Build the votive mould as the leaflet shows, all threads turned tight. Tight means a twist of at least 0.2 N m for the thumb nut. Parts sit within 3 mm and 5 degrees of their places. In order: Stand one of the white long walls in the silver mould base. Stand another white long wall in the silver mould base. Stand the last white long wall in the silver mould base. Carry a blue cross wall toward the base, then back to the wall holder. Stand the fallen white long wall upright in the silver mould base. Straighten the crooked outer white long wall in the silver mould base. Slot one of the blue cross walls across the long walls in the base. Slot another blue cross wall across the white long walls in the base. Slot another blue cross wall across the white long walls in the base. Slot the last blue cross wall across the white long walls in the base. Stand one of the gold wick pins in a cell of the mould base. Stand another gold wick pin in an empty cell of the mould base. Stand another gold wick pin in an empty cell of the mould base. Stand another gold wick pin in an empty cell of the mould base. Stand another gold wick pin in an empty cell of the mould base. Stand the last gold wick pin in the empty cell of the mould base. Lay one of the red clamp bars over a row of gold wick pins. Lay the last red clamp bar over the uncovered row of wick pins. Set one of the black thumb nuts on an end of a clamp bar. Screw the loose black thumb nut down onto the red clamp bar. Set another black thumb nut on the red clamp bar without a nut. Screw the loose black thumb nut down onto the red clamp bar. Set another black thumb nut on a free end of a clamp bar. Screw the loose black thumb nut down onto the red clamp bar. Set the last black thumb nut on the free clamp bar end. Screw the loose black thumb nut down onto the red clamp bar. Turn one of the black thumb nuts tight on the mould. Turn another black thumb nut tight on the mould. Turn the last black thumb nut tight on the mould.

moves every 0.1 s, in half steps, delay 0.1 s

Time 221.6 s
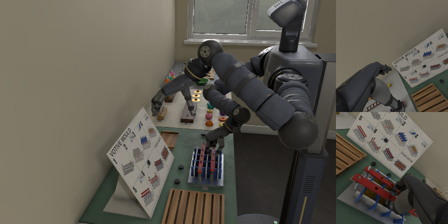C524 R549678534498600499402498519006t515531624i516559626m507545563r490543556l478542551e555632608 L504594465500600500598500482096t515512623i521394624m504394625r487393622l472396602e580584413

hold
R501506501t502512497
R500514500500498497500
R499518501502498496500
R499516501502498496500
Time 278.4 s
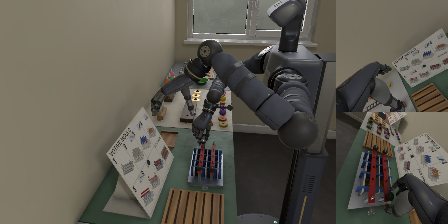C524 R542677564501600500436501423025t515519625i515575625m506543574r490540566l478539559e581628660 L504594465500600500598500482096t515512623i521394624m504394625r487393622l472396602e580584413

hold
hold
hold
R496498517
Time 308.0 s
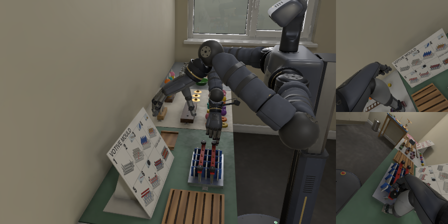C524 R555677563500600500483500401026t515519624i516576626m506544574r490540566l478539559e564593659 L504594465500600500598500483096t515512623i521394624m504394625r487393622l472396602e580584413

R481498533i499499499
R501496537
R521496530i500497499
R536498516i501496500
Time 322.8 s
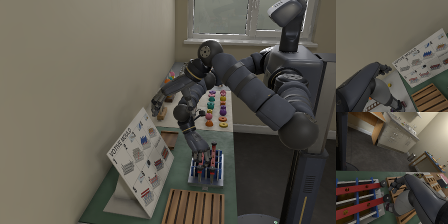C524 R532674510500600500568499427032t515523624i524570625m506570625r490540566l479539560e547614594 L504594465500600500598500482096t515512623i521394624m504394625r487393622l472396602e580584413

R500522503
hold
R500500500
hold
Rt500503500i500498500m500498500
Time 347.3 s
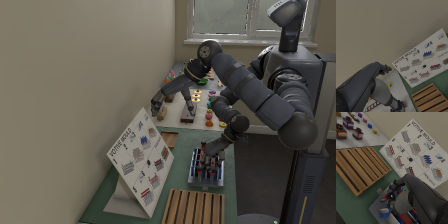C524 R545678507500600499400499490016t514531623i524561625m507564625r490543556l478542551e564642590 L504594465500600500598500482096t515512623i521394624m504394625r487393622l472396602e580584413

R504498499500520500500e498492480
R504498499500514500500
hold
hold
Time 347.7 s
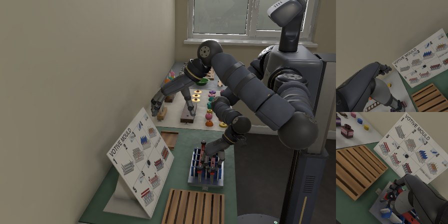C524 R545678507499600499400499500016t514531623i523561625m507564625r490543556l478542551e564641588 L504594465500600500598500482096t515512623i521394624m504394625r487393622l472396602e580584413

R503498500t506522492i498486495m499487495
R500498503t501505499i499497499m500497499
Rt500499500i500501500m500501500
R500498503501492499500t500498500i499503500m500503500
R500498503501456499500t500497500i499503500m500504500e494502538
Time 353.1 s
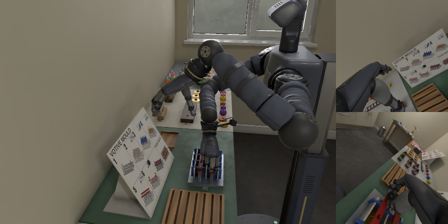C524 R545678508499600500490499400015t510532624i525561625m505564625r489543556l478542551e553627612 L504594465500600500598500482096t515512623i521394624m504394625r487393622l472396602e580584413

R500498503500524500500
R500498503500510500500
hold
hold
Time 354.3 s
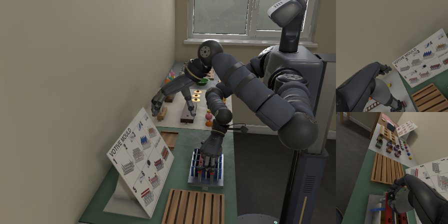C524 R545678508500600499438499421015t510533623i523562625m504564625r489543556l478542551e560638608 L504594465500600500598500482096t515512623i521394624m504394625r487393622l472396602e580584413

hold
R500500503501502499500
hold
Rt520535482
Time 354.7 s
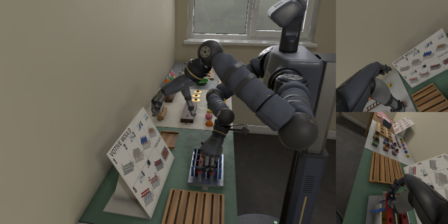C524 R545678508500600499437499422016t510533623i524562625m508565625r489543556l478542551e560638608 L504594465500600500598500482096t515512623i521394624m504394625r487393622l472396602e580584413

R500500503500504500500
R501500501500518500500
R503500503501534499500
R510500496501540499500i497477490m497484492e514518471
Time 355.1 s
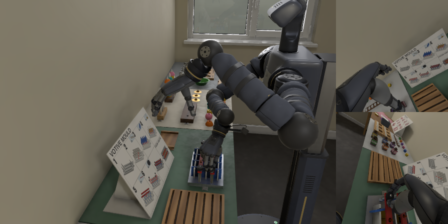C524 R544678509499600499431499428016t513532624i523564626m508561624r489543556l478542551e561640606 L503594466500600500598500482096t515512623i521394624m504394625r487393622l472396602e580584413

R512500495500540500500e515516468
R515498490499540499500t515534483i498475490m499492496
R513498488499536499500t515534483i499474489m501501502 L504500496
R514496482499522499500t505532484i501479492m500499500
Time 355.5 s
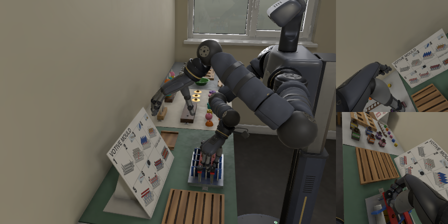C524 R544678510500600500412500452006t515536623i520566626m505548618r489543556l478542551e564643601 L504594466500600500598500482096t515512623i521394624m504394625r487393622l472396602e580584413

hold
L502500493
Rt510530485i496476491m500495498
Rt508523490i497482494m500497499
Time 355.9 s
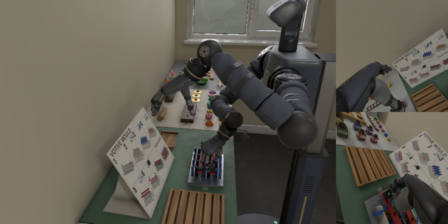C524 R544678510499600500409500459003t510539621i524565626m505549619r489543556l478542551e565644600 L503594466500600500598500482096t515512623i521394624m504394625r487393622l472396602e580584413

R514490482t503508498i499494499m500499500
R514484482t501500500i501500500m500501500
R512478484t501499500i501501500m500502500 L503500497
R512472487t501502499i501498499m500500499
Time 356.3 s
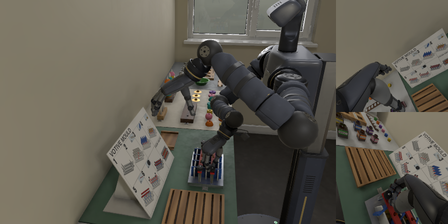C524 R544677510500600501409500459007t509536622i524567626m505550620r489543556l478542551e564644599 L503594466500600500598500482096t515512623i521394624m504394625r487393622l472396602e580584413

R511472488t502501499i500499499m500500499
R508476491t501495500i500503499m500505500
R501482501500490500500t503488502i500507500m500514504r500500503l500499501
R502482511500480500500t503488502i500503500m501515505r500498506l501498505
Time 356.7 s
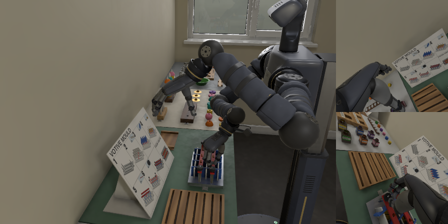C524 R546672508500600500410500457011t510535622i524568625m505553620r489543556l478542551e563642598 L504594465500600500598500483096t515512623i521394624m504394625r487393622l472396602e580584413

R504478534500464500500t503492502i499500500m501512504r500499504l500499504
R508474557500450500500t502496501m501507502r500498506l500500504e476468588
R510476574500438500500t502498501l501499504
R512480583501430499500
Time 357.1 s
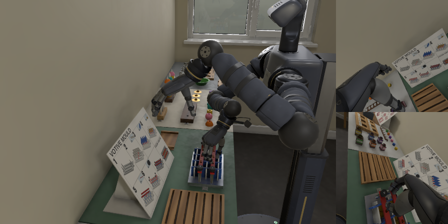C524 R547667516499600500426499432030t514524624i524570625m506568625r490541563l478540556e559636615 L504594465500600500598500482096t515512623i521394624m504394625r487393622l472396602e580584413

R513484587501426499500r500500502l501499503
R513486590500426497500m500501500
R513492590500426497500
R513494587499428499500
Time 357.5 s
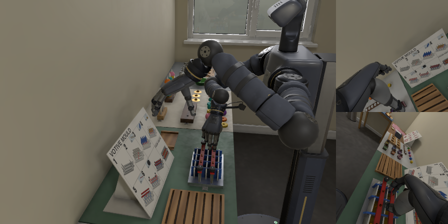C524 R550664535500600500471500404031t515524625i523570625m506570625r490540566l479539559e561624640 L504594466500600500598500482096t515512623i521394624m504394625r487393622l472396602e580584413

R513500587499428499500
R511508587501428499500
R510520580501430499500
R509534567500434497500
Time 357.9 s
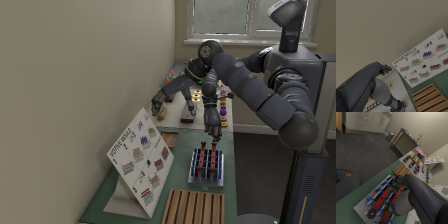C524 R553664553499600500522500403031t515524625i523570625m506570625r490540566l479539559e566616653 L504594466500600500598500482096t515512623i521394624m504394625r487393622l472396602e580584413

R507550544500440497500
R506558522499450499500
R502550506500470500500
R499534501
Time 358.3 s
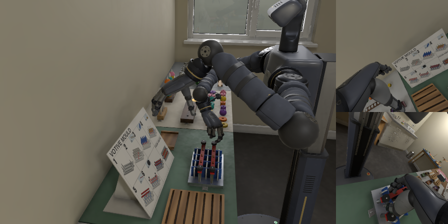C524 R554675561500600499558499419031t515524625i523570625m506570625r490540566l479539559e566620651 L504594466500600500598500482096t515512623i521394624m504394625r487393622l472396602e580584413

R500518500
hold
hold
hold
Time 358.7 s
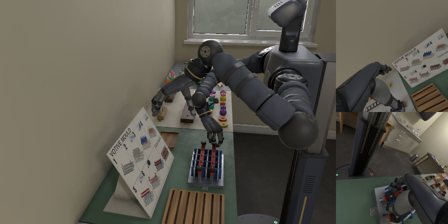C524 R554678561500600500560500420031t515524625i523570625m506570625r490540566l479539559e566621650 L504594466500600500598500482096t515512623i521394624m504394625r487393622l472396602e580584413

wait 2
R501498501t500506500i500495500m500496500
R501498501501498499500
Rt500506500i500495500m500496500
Rt500505499i500495500m500496500
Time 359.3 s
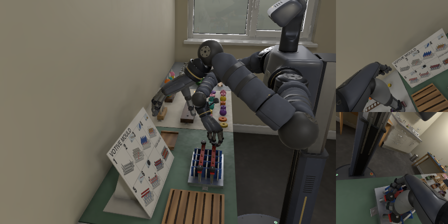C524 R554678561500600500560500420023t515528625i523566625m506567625r490540566l479539559e566621650 L504594466500600500598500482096t515512623i521394624m504394625r487393622l472396602e580584413

Rt500500499i500495500m500496500
Ri501500500m500496501
Rt501508498i500497499m500498499
Rt502523493i498490497m500493496r500500498l500501498
Rt503526491i498489496m500491495r500500497l501500497
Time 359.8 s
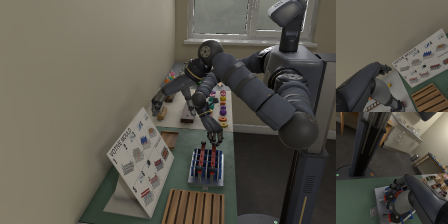C524 R554678561500600500561500420018t515530624i524563625m506563625r490541566l479539559e566621650 L504594465500600500598500482096t515512623i521394624m504394625r487393622l472396602e580584413

Rt502525491i498488496l501500497
R501498499t503526490i498487495m499489495r500500497l501501498
Rr500500497l501500498
Rt503527489l500500498
Rt504531487i497485494m500487494r500500497l500500498
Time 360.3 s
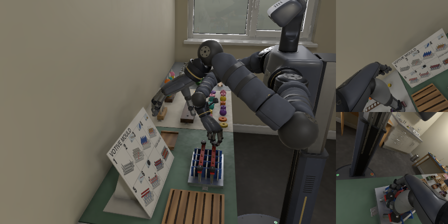C524 R554678561500600500561500420017t515531624i524562625m506563624r490540561l479540555e566621650 L504594466500600500598500482096t515512623i521394624m504394625r487393622l472396602e580584413

Rt504534485i497483494m500486494l500500498
R501498499500504500500t505535484i497482493m500485493r500501497l500501498
R500498503500518500500r500501497l500501498
R498498504500532500500i497483493
R500498503500538500500
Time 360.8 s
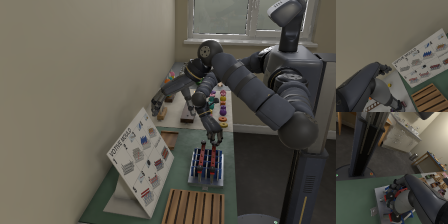C524 R554678561501600500553500416016t514532624i525562625m506564624r490541557l478541552e568621653 L504594465500600500598500482096t515512623i521394624m504394625r487393622l472396602e580584413

R501498504501540501500m499484492r500501499l500501499
R501498504501540501500
R500498503500540500500e521496524
R500498503499540501500
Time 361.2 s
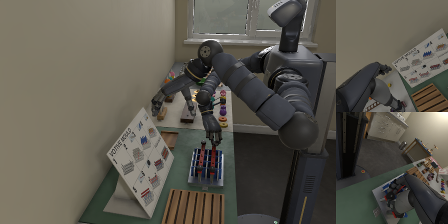C524 R554678561500600501527501404016t514532624i525562625m507564625r490542556l478542551e573622657 L504594465500600500598500482096t515512623i521394624m504394625r487393622l472396602e580584413

R503498503499540501500
R503498503500542500500
R501498501500542500500
R501498501501540501500
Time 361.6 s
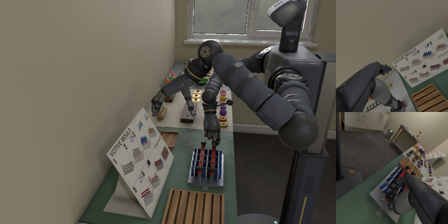C524 R554678561501600500498500400016t513532624i525562625m507564625r490542556l478542551e578623661 L504594465500600500598500482096t515512623i521394624m504394625r487393622l472396602e580584413

R501498501501538501500t508534485i496482493m499482492r500501499
R501498501500524500500
hold
hold
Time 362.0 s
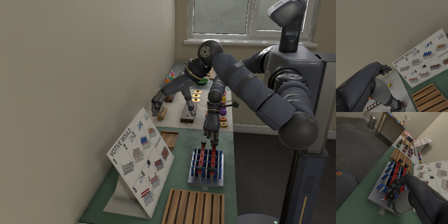C524 R554678561500600500477500403016t515532624i525562625m507564625r490543556l478542551e581626661 L504594465500600500598500482096t515512623i521394624m504394625r487393622l472396602e580584413

R503498503501516501500
R504498502501534501500
R504500502500540500500
R504498502500540500500 L501498501
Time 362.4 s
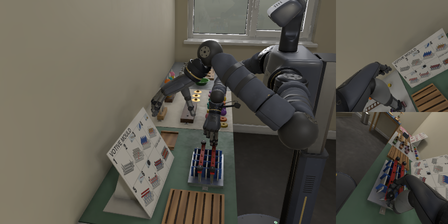C524 R554678561500600500462500407016t515532624i525562625m507564625r490543556l478542551e584629661 L504594465500600500598500482096t515512623i521394624m504394625r487393622l472396602e580584413

R506498500500540500500
R504500499500538500500
R503498500500524500500
Rt508533484i495481492m498481491
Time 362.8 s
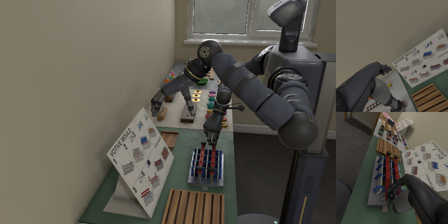C524 R555678561500600500439500421016t514533624i525562625m507565625r490543556l478542551e588635659 L504594465500600500598500482096t515512623i521394624m504394625r487393622l472396602e580584413

hold
hold
R504498499501516499500
R504498499501534499500
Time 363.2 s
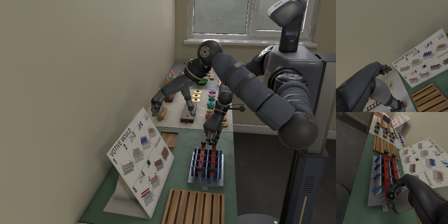C524 R555678561500600500437500423016t517533624i523564625m505563625r490543556l478542551e589636658 L504594465500600500598500482096t515512623i521394624m504394625r487393622l472396602e580584413

R506498498500540500500
R506498498501540501500e507532472
R506498498501540501500
R504498499500538500500
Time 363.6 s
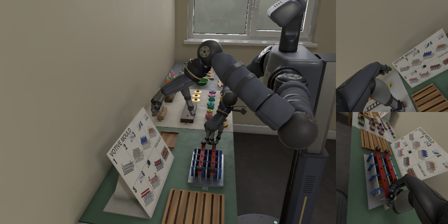C524 R555678561500600500417500444016t516533624i523564625m505564625r490543556l478542551e591643653 L504594465500600500598500482096t515512623i521394624m504394625r487393622l472396602e580584413

R504498499500526500500
Rt505533485i498479492m500483492
hold
hold
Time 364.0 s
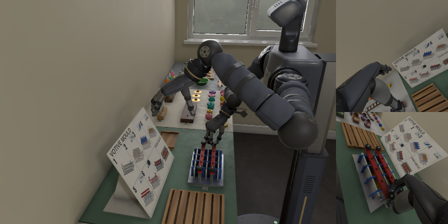C524 R555678561499600500410500457016t515533624i525563625m504564625r490543556l478542551e592646650 L504594465500600500598500482096t515512623i521394624m504394625r487393622l472396602e580584413

R503498497501516499500
R504498496501532499500
R504498496500540500500
R503498497500540500500t508533485m501482491
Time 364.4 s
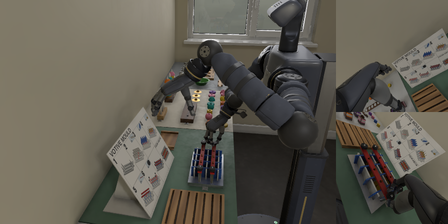C524 R555678561500600500404500470015t513533624i526561625m504564625r490543556l478542551e593651644 L504594466500600500598500482096t515512623i521394624m504394625r487393622l472396602e580584413

R503498497500540500500e500528455
R502498496500538500500
R502498496501524499500t512532485i494482492m501481491
R503498497501510499500
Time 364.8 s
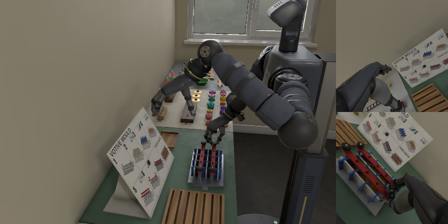C524 R555678560500600500400500497014t509533623i526560625m504565625r490543556l478542551e593656637 L504594466500600500598500482096t515512623i521394624m504394625r487393622l472396602e580584413

Rt515532485i494482492
hold
R503498497500502500500
R503498497500516500500
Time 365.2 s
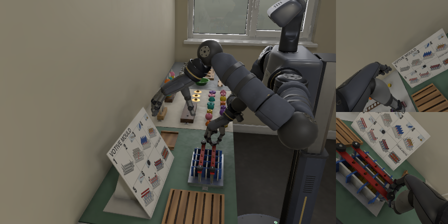C524 R555678560500600500400500499016t511533624i525562625m505565625r490543556l478542551e593656636 L504594466500600500598500482096t515512623i521394624m504394625r487393622l472396602e580584413

R503498497500532500500
R501498499501540499500
R500498497500540500500e539538433
R500498497500540500500e596558404
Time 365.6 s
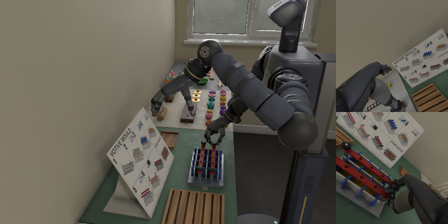C524 R554678560500600500402500521015t517533624i524561625m505565625r490543556l478542551e597661626 L504594465500600500598500482096t515512623i521394624m504394625r487393622l472396602e580584413

R504500502501540499500t501528487i497484493m500479489e614552393
R512500505503526497500t494516492i499487495m500482492e574526429
Ri499487495e529508472
hold
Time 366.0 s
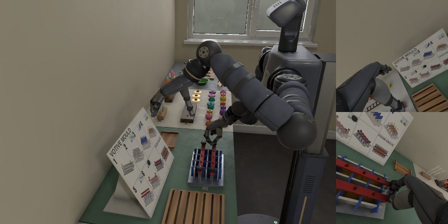C524 R553678559500600500409500542000t526551617i524556624m508563625r490543556l478542551e611668611 L503594465500600500598500482096t515512623i521394624m504394625r487393622l472396602e580584413

Rt494516491i496484494m497480491
Rt495516491
R513494502t494508496i498488495m497484493r500499502l500499501e507502493
R514488504t492492504i500498499m499493498r500498506l501498505e515504484
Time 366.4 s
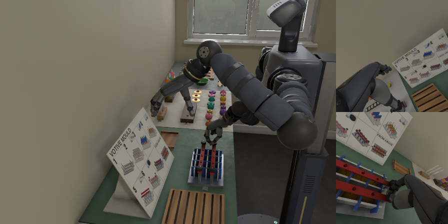C524 R553678560499600500409499542000t527552618i522557625m507563625r490543556l478542551e612668610 L503594465500600500598500482096t515512623i521394624m504394625r487393622l472396602e580584413

R513480502t490480506i501504500m500499499r500497507l500499506e521504473
R513476502t490479506i500505500m500500499r500499507l501499507e523504469
R511478501t488473505i500511500m500505499e520504471
R506484500500498500500t492488502i500505500m500502499r500500502l501499503e514502480
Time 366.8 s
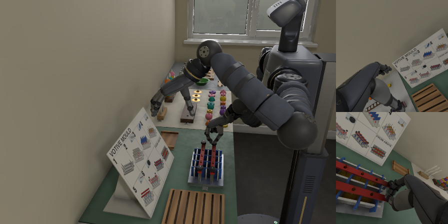C524 R555674560500600500409500542014t519534623i523562625m507564625r490540564l478540558e616669605 L504594465500600500598500482096t515512623i521394624m504394625r487393622l472396602e580584413

R499488499500492500500t497492500i500506500m500505500r500500502e506502495
R497494500500480500500t499498500
R494494502500462500500
R493492504500446500500
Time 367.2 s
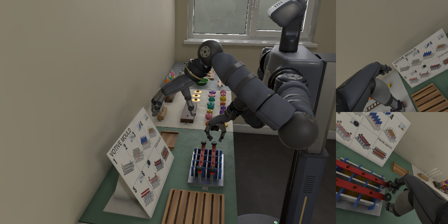C524 R555672560500600501405500532031t514523624i524569625m507570625r490540566l479539560e616669607 L504594465500600500598500482096t515512623i521394624m504394625r487393622l472396602e580584413

R488494505500434500500
R486496505500426500500t501501500
R484498503499424499500e468478585
R483500505499426499500
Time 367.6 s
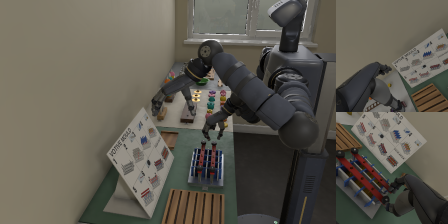C524 R552671561500600501401500483032t515523625i524570625m507570625r490540566l479539560e612666623 L504594465500600500598500482096t515512623i521394624m504394625r487393622l472396602e580584413

R483500505499426499500
R483500505499424499500
R483502505497424500500
R483502505497426500500
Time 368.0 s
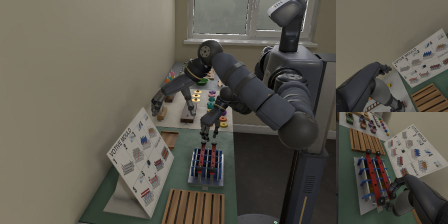C524 R549671561500600501425501434031t515524625i524570625m507570625r490540566l479539560e603659638 L504594465500600500598500482096t515512623i521394624m504394625r487393622l472396602e580584413

R483504505499426499500
R484504503499424499500
R484504503499424499500
R483506505500426500500
